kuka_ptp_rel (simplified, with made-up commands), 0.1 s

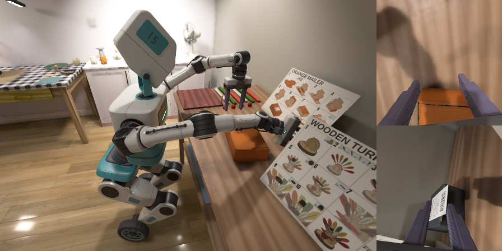R joints 111 6 -129 56 -136 50 -3, 829 -155 105, 94 -25 -24, -28 -14 -95, 30. L joints 120 18 -94 66 -65 106 -23, 507 109 119, -1 -1 -100, 96 29 -1, 74. Torso joints 95. Base. Camera 334 -777 585, -7 83 -56, 100 8 0

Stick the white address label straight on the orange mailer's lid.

R: PTP_REL {A1 -0.47, A2 -0.22, A3 -0.04, A4 -0.83, A5 -0.05, A6 -0.40, A7 -0.13}
L: PTP_REL {A1 0.02, A2 0.03, A3 0.01, A4 0.06, A5 0.01, A6 -0.01, A7 0.03}
